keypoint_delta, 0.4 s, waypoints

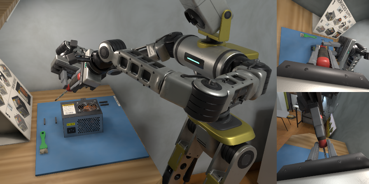R -218 366 884, 25 33 -91, -78 -48 -39, 26. L -195 344 863, -62 64 45, -3 -59 81, 29. Base. Camera 612, 1 40 92, 100 -2 0

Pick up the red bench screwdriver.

R499499503521512510480487490 L500500500500507492500495508 B500500500
